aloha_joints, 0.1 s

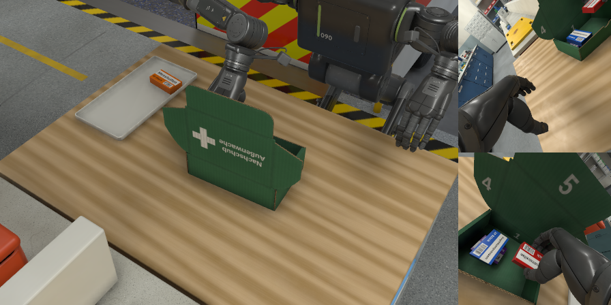R joints 116 26 -94 95 72 -77 67, 576 -51 126, 0 0 -100, 100 8 0, 45, tips 15 14 124, 21 74 125, 4 74 125, -13 73 121, -28 71 109. L joints 106 84 -65 134 87 -87 44, 382 310 153, 0 1 -100, -100 9 0, 81, tips 14 1 124, 21 -95 125, 4 -95 125, -12 -95 122, -28 -95 107. Torso joints 191. Base. Camera 1329 466 953, -58 -40 -71, -56 83 0
[1.845, 1.468, -1.132, 2.335, 1.511, -1.514, 0.772, 0.84, 0.014, 0.001, 0.124, 0.021, -0.095, 0.125, 0.004, -0.095, 0.125, -0.012, -0.095, 0.122, -0.028, -0.095, 0.107, 2.024, 0.457, -1.635, 1.657, 1.252, -1.343, 1.178, 0.46, 0.015, 0.014, 0.124, 0.021, 0.074, 0.125, 0.004, 0.074, 0.125, -0.013, 0.073, 0.121, -0.028, 0.071, 0.109, 0.191, 0.000, 0.000, 0.000]

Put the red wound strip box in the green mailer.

[1.845, 1.468, -1.132, 2.334, 1.511, -1.514, 0.772, 0.84, 0.015, 0.001, 0.124, 0.021, -0.094, 0.125, 0.004, -0.095, 0.125, -0.012, -0.095, 0.122, -0.027, -0.096, 0.107, 1.990, 0.462, -1.651, 1.669, 1.215, -1.320, 1.199, 0.31, 0.016, 0.028, 0.122, 0.021, 0.066, 0.124, 0.004, 0.069, 0.124, -0.012, 0.070, 0.121, -0.028, 0.070, 0.109, 0.191, 0.000, 0.000, 0.000]
